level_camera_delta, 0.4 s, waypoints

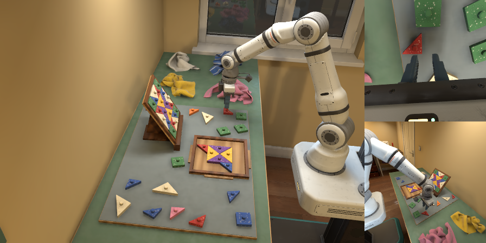R 224 846 1333, 0 100 0, -4 0 -100, 26. Base. Camera 925, 1 58 81, 100 -2 0

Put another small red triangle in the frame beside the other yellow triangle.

R510515522500500500500 B500500500
